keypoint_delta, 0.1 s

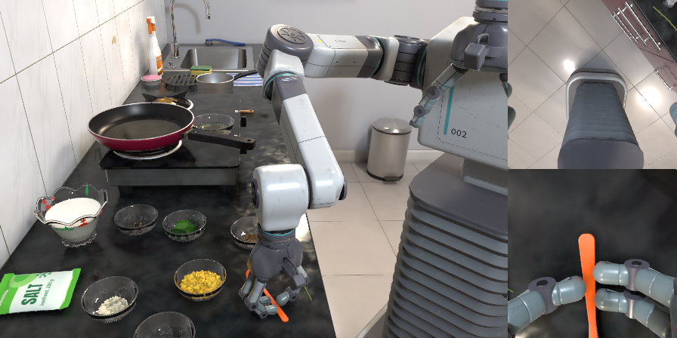R 38 562 554, 0 100 0, -89 0 -45, 5, tips 0 -13 129, 12 9 130, -12 9 130. L 300 230 553, 0 100 0, -72 0 69, 126, tips 0 75 145, 12 -74 147, -12 -74 147. Camera 563, 0 46 89, 100 -1 0

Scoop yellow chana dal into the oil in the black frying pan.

R500493499496499498504499502t500505498i500496498m500496499 L500500500
